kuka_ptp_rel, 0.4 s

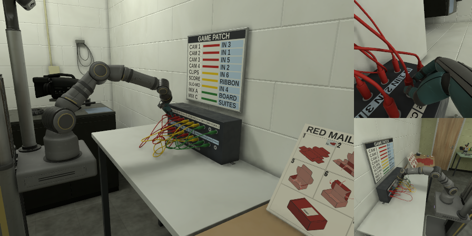R joints -22 40 -31 74 -117 -53 42, 646 86 150, 60 -16 -78, -1 98 -20, 0, tips 16 38 101, 13 58 106, 5 38 52. Torso joints 534. Base. Camera -20 -1065 459, 50 83 -24, 86 -51 1

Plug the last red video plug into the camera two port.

PTP_REL {A1 -0.18, A2 -0.25, A3 -0.01, A4 0.38, A5 0.00, A6 0.16, A7 -0.08}
SET_thumb({thumb_x -4.1, thumb_y -35.2, thumb_z 27.6})
SET_index({index_x -10.9, index_y 53.4, index_z 38.0})
